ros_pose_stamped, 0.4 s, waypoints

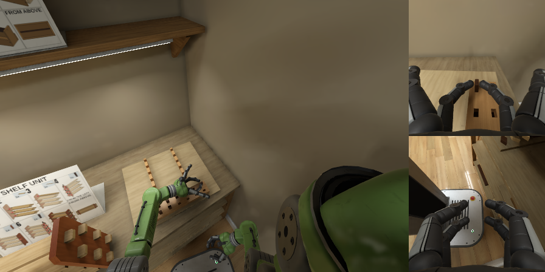R 183 -94 644, 0 71 -71, 100 0 0, 30, tips 18 -23 146, 18 23 146, -18 23 146, -18 -23 146. L 475 -118 871, 18 -93 -31, -98 -19 0, 126, tips 18 102 130, 18 -101 130, -18 -13 147, -18 13 147. Base. Head -18 48. Camera 107 -25 1662, 64 -21 -74, -31 -95 0
right_pose: {position: {x: 0.1828, y: -0.0945, z: 0.6436}, orientation: {x: -0.653, y: -0.654, z: -0.269, w: 0.271}}
right_gripper: {position: 0.0299}
right_thumb: {thumb_x: 0.0184, thumb_y: -0.0232, thumb_z: 0.1461}
right_index: {index_x: 0.0184, index_y: 0.0227, index_z: 0.1464}
right_middle: {middle_x: -0.0184, middle_y: 0.0226, middle_z: 0.1460}
right_ring: {ring_x: -0.0184, ring_y: -0.0230, ring_z: 0.1463}
left_pose: {position: {x: 0.4747, y: -0.1185, z: 0.8707}, orientation: {x: 0.624, y: -0.515, z: 0.453, w: 0.373}}
left_gripper: {position: 0.1261}
left_thumb: {thumb_x: 0.0183, thumb_y: 0.1016, thumb_z: 0.1299}
left_index: {index_x: 0.0184, index_y: -0.1009, index_z: 0.1298}
left_middle: {middle_x: -0.0184, middle_y: -0.0133, middle_z: 0.1466}
left_ring: {ring_x: -0.0184, ring_y: 0.0131, ring_z: 0.1468}
base: {forward: 0.0000, left: 0.0000, turn_left: 0.000}
head: {pan: -0.315, tilt: 0.836}

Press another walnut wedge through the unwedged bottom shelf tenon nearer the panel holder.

right_pose: {position: {x: 0.1829, y: -0.0947, z: 0.6436}, orientation: {x: -0.653, y: -0.654, z: -0.269, w: 0.271}}
right_gripper: {position: 0.0296}
right_thumb: {thumb_x: 0.0183, thumb_y: -0.0237, thumb_z: 0.1460}
right_index: {index_x: 0.0184, index_y: 0.0224, index_z: 0.1463}
right_middle: {middle_x: -0.0184, middle_y: 0.0223, middle_z: 0.1459}
right_ring: {ring_x: -0.0184, ring_y: -0.0239, ring_z: 0.1460}
left_pose: {position: {x: 0.4759, y: -0.1254, z: 0.8594}, orientation: {x: 0.624, y: -0.516, z: 0.453, w: 0.372}}
left_thumb: {thumb_x: 0.0183, thumb_y: 0.1011, thumb_z: 0.1302}
left_index: {index_x: 0.0184, index_y: -0.1010, index_z: 0.1297}
left_middle: {middle_x: -0.0184, middle_y: -0.0132, middle_z: 0.1467}
left_ring: {ring_x: -0.0184, ring_y: 0.0132, ring_z: 0.1468}
base: {forward: 0.0000, left: -0.0001, turn_left: 0.000}
